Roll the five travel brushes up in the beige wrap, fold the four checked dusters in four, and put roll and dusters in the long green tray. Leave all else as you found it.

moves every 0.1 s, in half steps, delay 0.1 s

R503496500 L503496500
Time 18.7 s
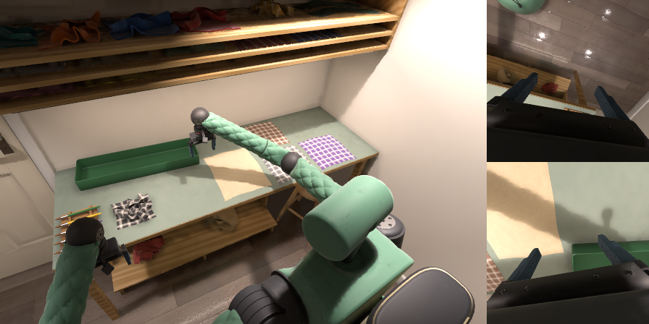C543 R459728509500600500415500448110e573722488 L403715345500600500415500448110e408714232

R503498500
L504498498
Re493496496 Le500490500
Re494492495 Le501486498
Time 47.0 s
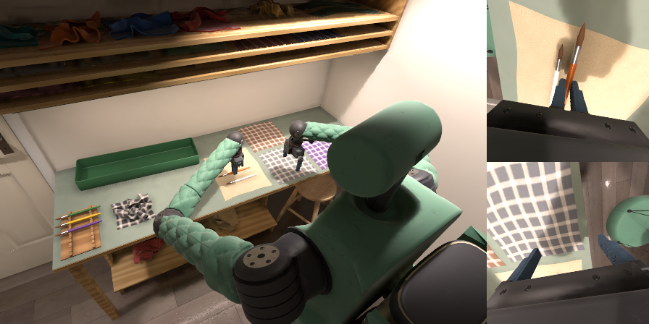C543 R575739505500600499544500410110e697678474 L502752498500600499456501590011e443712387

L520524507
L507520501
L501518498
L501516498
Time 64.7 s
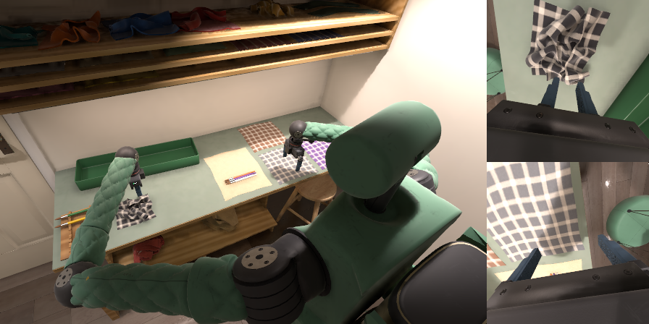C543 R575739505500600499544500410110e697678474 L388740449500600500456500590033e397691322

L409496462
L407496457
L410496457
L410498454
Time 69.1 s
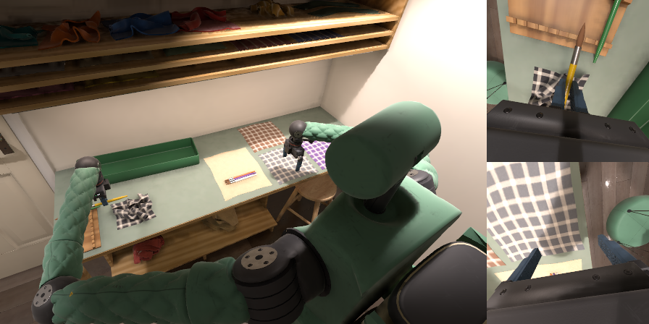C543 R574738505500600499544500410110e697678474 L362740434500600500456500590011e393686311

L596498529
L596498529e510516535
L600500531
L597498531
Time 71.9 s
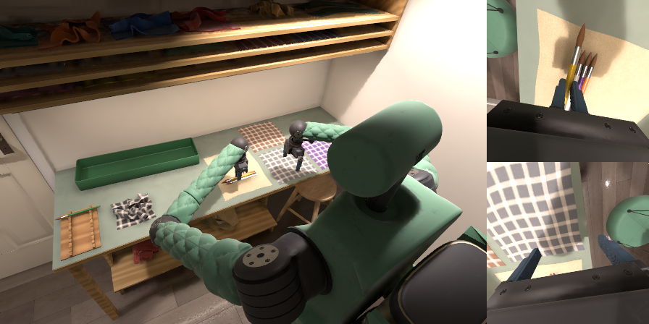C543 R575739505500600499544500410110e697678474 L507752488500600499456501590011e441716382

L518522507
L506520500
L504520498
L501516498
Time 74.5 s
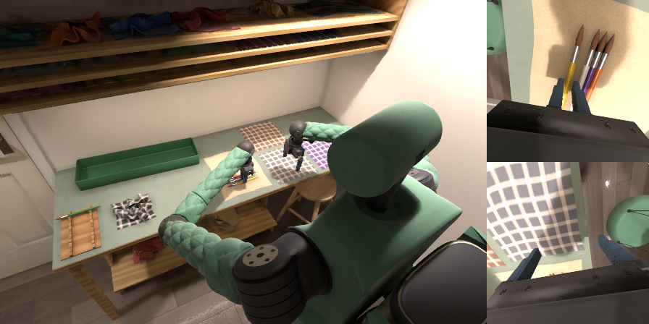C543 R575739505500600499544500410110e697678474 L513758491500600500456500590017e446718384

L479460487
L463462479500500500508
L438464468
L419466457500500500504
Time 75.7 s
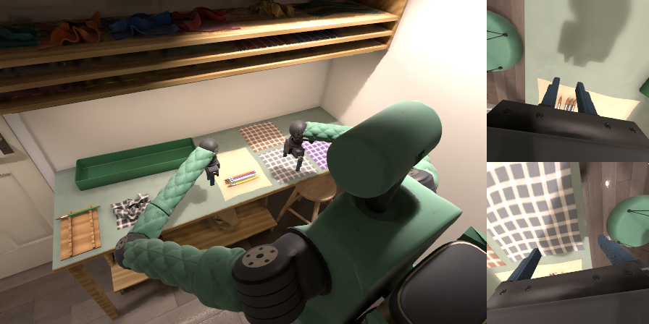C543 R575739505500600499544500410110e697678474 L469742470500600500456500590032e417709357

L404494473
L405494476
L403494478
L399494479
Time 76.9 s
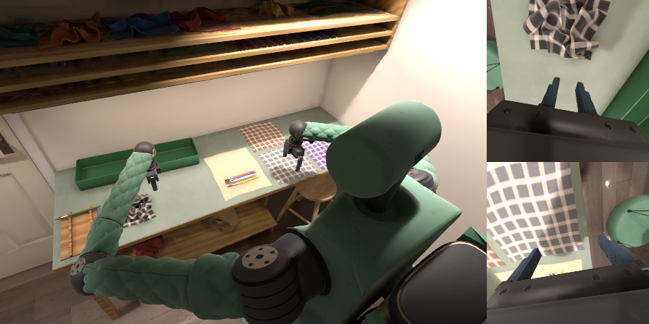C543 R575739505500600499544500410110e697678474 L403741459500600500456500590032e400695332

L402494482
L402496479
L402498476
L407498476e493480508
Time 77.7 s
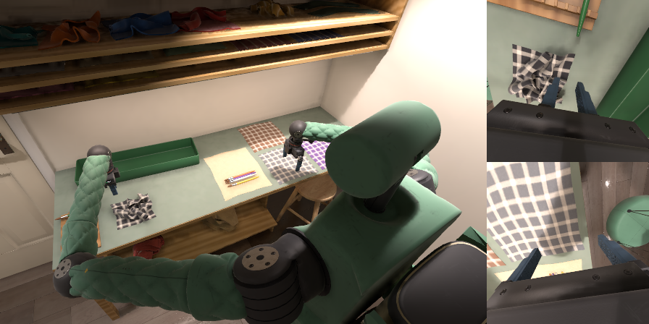C543 R575738505500600499544500410110e697678474 L361740450500600500456500590032e396686328

L411504453
L408510450
L410518452
L413524454
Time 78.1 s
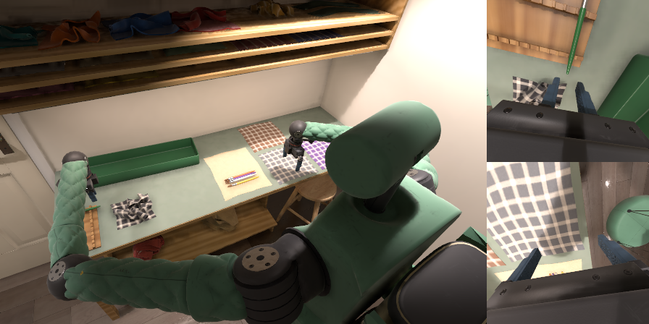C543 R574738505500600499544500410110e697678474 L343741442500600500456500590032e395684325

L432528466
L454530474
L476536485
L491542492
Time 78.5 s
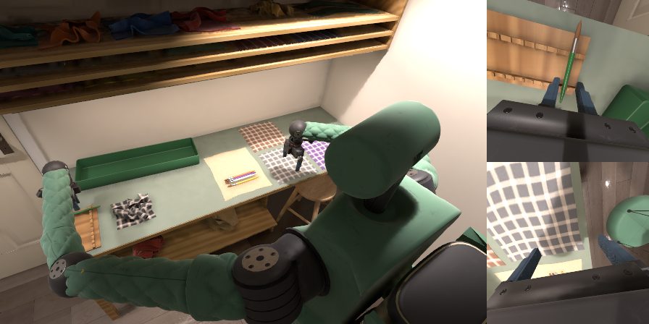C543 R574738505500600499544500410110e697678474 L324749433501600500456500590032e395684327

L501540498e511512533
L501532498
L501516498
hold
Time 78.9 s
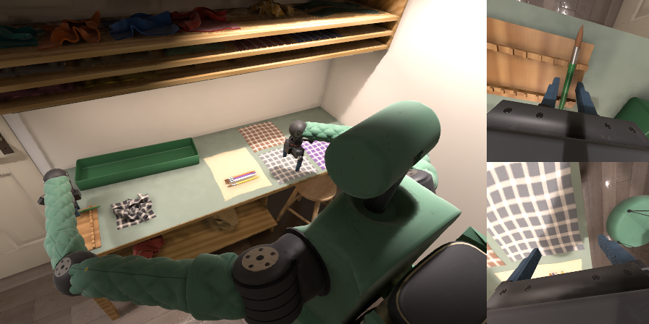C543 R574738505500600499544500410110e697678474 L323758432500600500456500590032e396686329

hold
hold
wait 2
L503496500
L504496501
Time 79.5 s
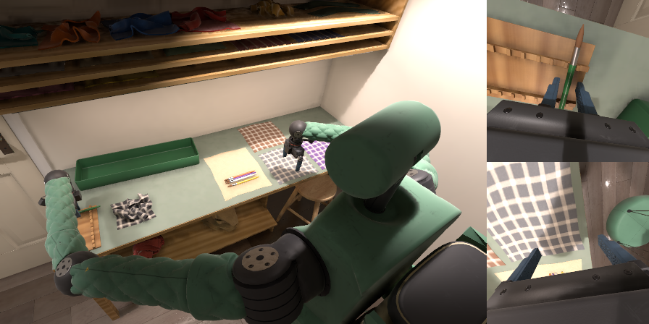C543 R574738505500600499544500410110e697678474 L323759432500600500456500590032e396687329

hold
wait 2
L503496497500500500476
hold
hold
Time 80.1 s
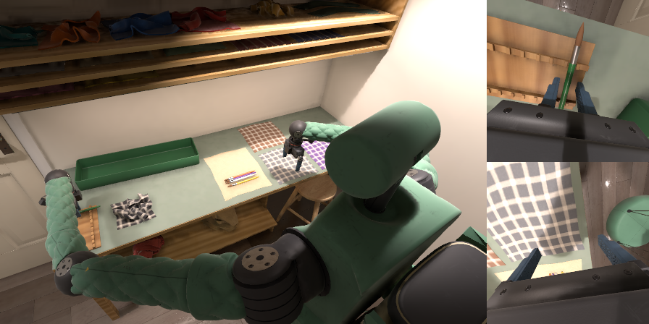C543 R574738505500600499544500410110e697678474 L323759432500600500456500590032e396687329

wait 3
L501496498
hold
hold
L506476500
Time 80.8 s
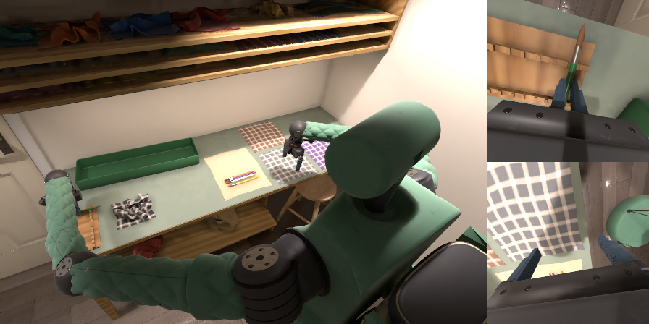C543 R574738505500600499544500410110e697678474 L323759432500600500456500590011e396687329

L507458501
L509448502
L516448506
L532454509
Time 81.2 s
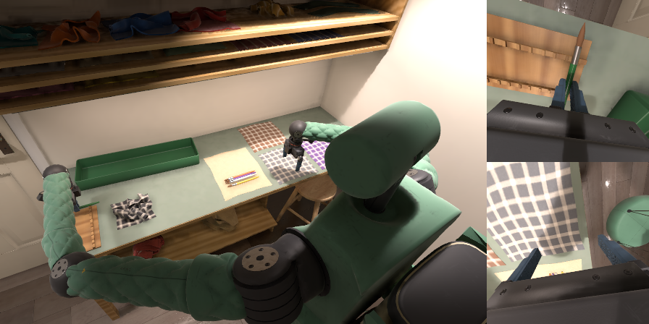C543 R574738505500600499544500410110e697678474 L324750433500600500456500590011e395685327

L552462516
L575468523
L594470528e502504501
L603476533
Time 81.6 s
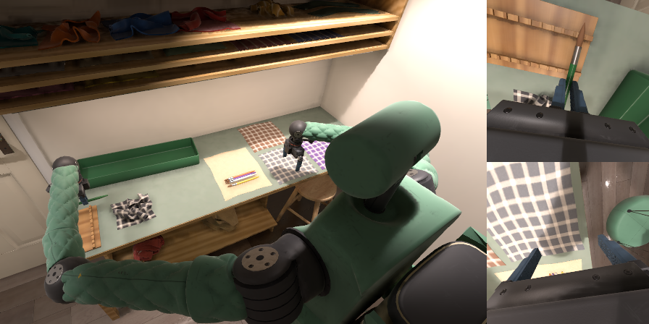C543 R574738505500600499544500410110e697678474 L337743437500600500456500590011e394684323

L606482533
L602490532
L594496528
L599498529
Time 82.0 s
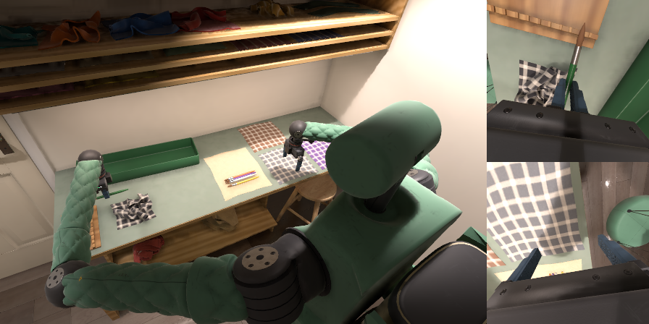C543 R575738505500600499544500410110e697678474 L360740444499600500456500590011e395686321

L597498528
L600498531e511516530
L597498528
L597498528
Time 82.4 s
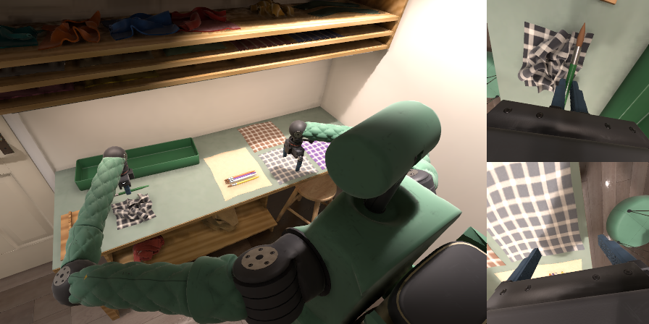C543 R575739505500600499544500410110e697678474 L381740451499600500456500590011e396689324

L601500526
L600500528
L597500528
L602500529
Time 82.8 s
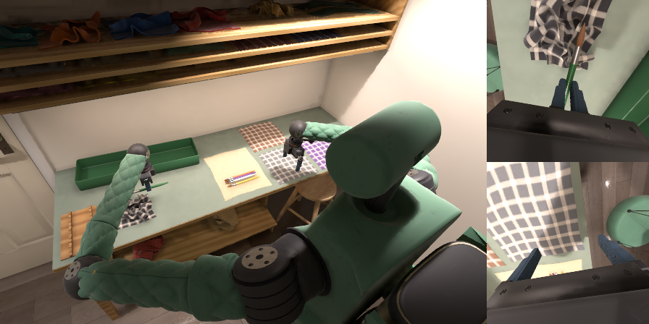C543 R575738505500600499544500410110e697678474 L403741457500600500456500590011e399694329

L598500526
L598502526
L596502527
L599502529
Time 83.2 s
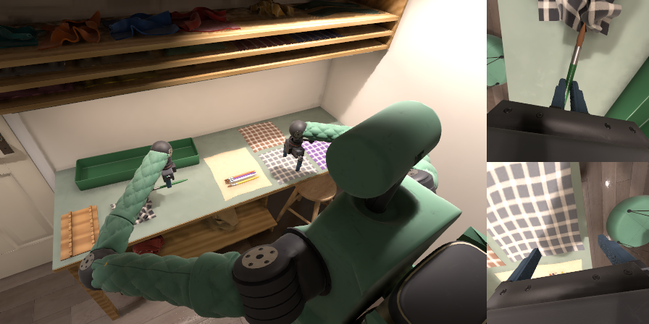C543 R575739505500600499544500410110e697678474 L425741463500600500456500590011e404699338

L597502531e530518560
L596502529
L593502530
L590504530
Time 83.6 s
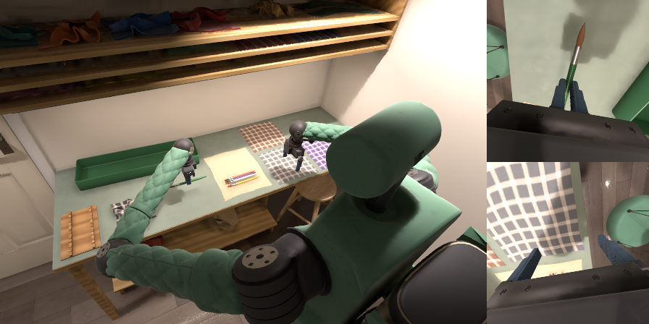C543 R575739505500600499544500410110e697678474 L447743470500600500456500590011e410703348

L592504531
L588504533
L586502534
L586502534
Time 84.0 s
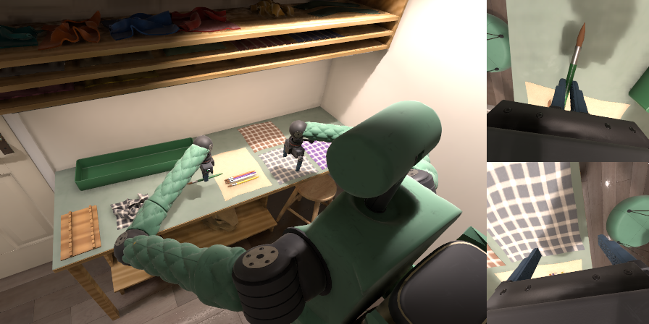C543 R575739505500600499544500410110e697678474 L467744478500600500456500590011e418707360

L585504536
L585508539
L587510540
L590514543
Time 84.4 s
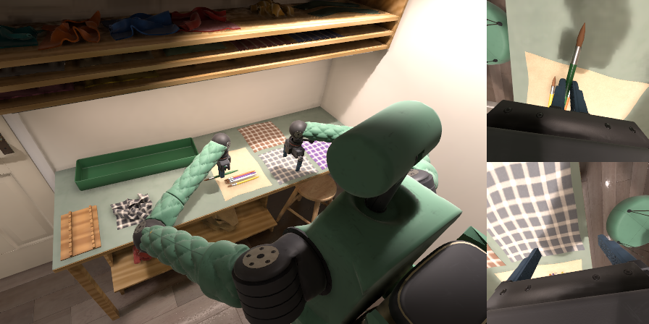C543 R575739505500600499544500410110e697678474 L484746485500600500456500590011e429710373

L590520543
L581524538
L568524532
L544522519
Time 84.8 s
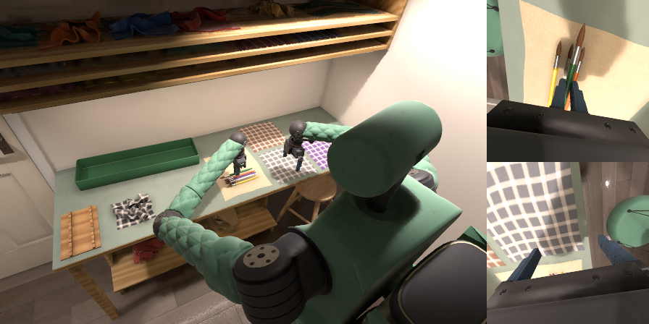C543 R575739505500600499544500410110e697678474 L505751496500600499456501590011e442713385

L520520507
L506520500
L501518498
L501516498
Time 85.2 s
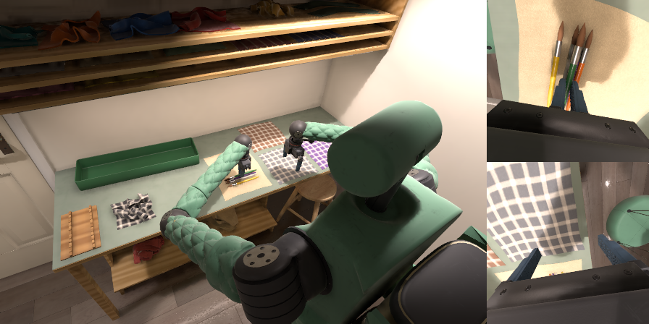C543 R575739505500600499544500410110e697678474 L510757498500600500456500590011e447715388

L501512498
L501506498
hold
hold
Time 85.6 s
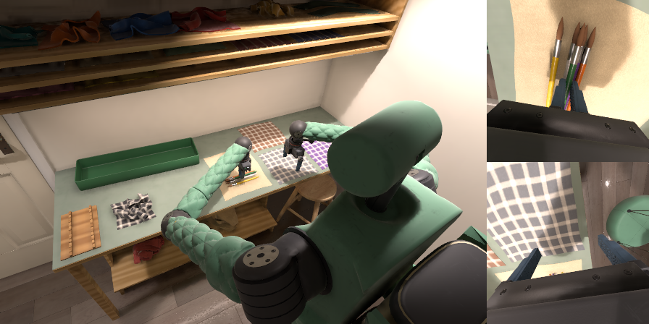C543 R575739505500600499544500410110e697678474 L510759498500600500456500590011e448716388

hold
hold
hold
L497496497
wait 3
L500496497500500500503
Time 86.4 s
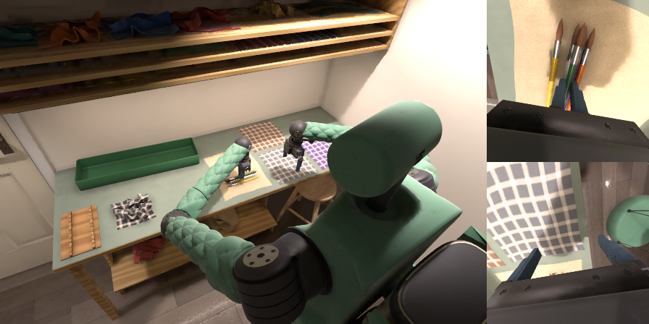C543 R575739505500600499544500410110e697678474 L510759498500600500456500590011e448716388

hold
L500498497500500500509
hold
hold
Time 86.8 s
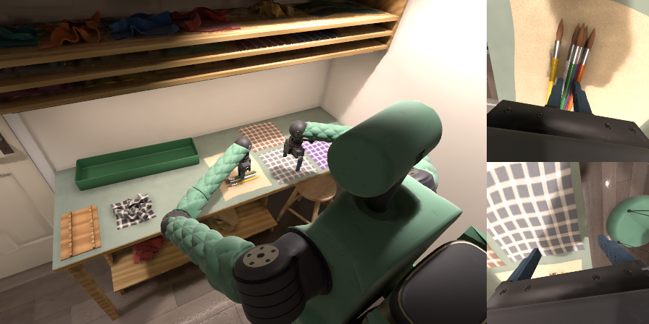C543 R575739505500600499544500410110e697678474 L510759498500600500456500590020e448716388

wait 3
R491500492501500498485 L498478496
R479504487501500498471 L498462496500500500503
R470506482 L497460495
R464510477500500500480 L496468486
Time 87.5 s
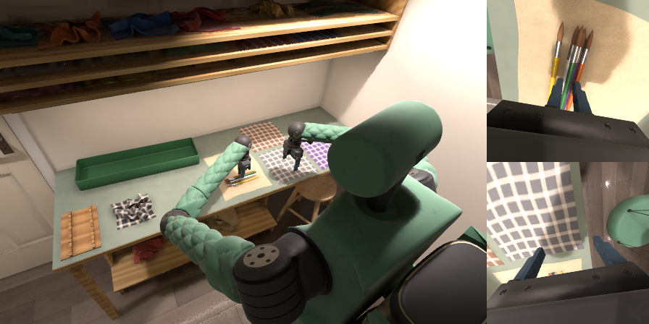C543 R572739504500600500544500410082e695680475 L509755498500600500456500590020e447715388

R448516469 L487478466e480494486
R433522461500500500484 L477492441
R421526456 L465500418
R420528455500500500483 L463502405
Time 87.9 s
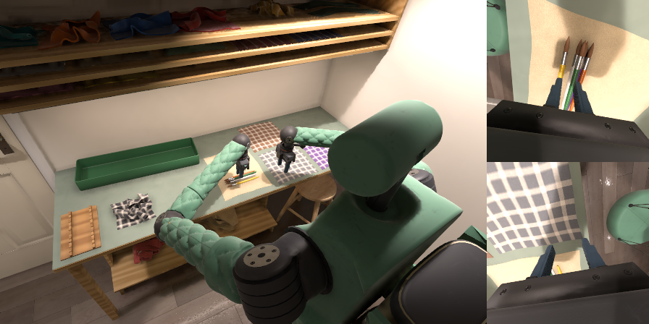C543 R562743498500600499544499410046e686686478 L507751491500600500456500590023e442714384

R429530460 L468502412500500500500
R438534462502500501497 L474506423
R452536470 L485514447
R466532479500500500496 L493524471
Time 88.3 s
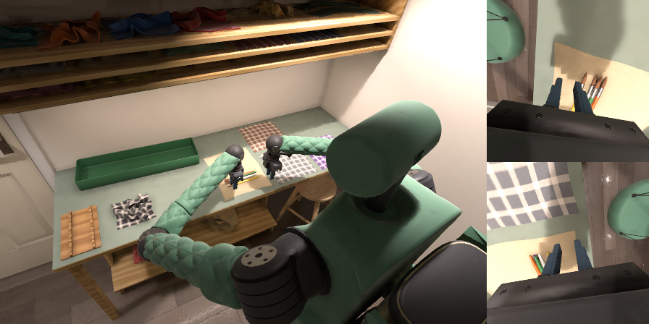C543 R545751490500600500544500410026e671696480 L499753472500600500456500590023e431718368

R475530484 L497528482
R485524490 L496524489
R492520493 L497520492
R498514496 L498514496
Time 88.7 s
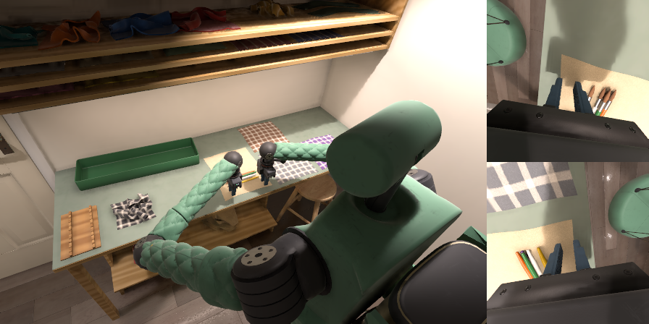C543 R540758486500600499544499410022e665701480 L498759468500600500456500590023e430720363

R500510497 L500510497
R500508497 L501508498
R500506497 L501506498
R500504497 L500506497
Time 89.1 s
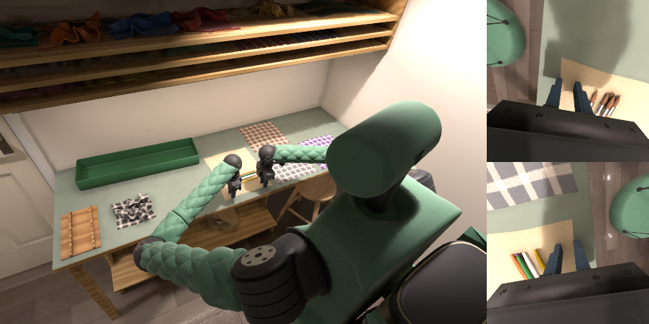C543 R539761486500600500544499410022e665702479 L498762467500600500456500590023e430721362

hold
R500498500 L500502497500500500497
hold
hold
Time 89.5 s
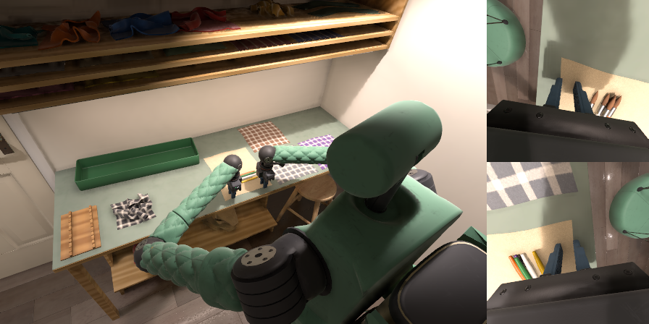C543 R539762486500600500544500410022e665702479 L498762467500600500456500590020e430722362

hold
hold
R498498499500500500496 L498502499500500500496
R497498500500500500491 L497502500500500500492
R499498502
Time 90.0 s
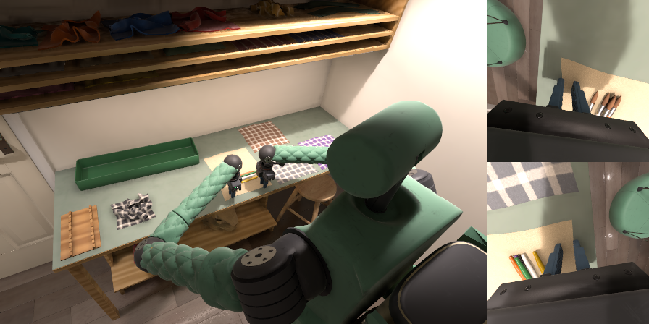C543 R539762486500600499544499410014e665702479 L498762468500600500456500590012e430722362

R499498502500500500497 L496500502500500500497
R497498503 L496500505
R497496503502500501497 L497500503502500501497
R496496502 L496500502
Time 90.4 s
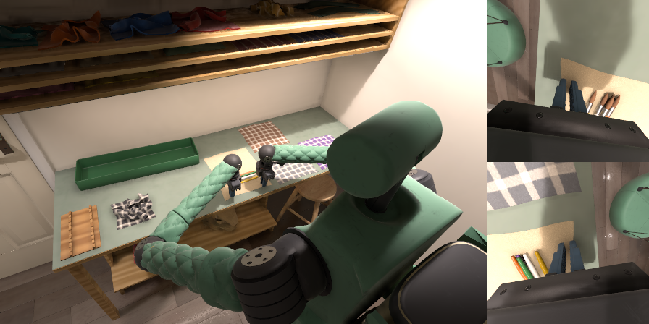C543 R539762487500600499544499410003e665702479 L498762468500600500456500590001e431721363

R497498500500500500495 L496500502
R497496500
R497496500 L497500500
hold
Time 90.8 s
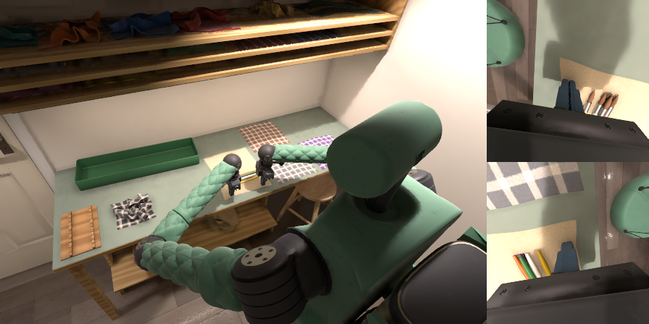C543 R538762488500600499544500410000e664702480 L497762469500600500456500590001e430721363

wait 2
R501494498 L498496499
R500492500 L500492500
R497490500 L499488502
R498490499 L498486499500500500495
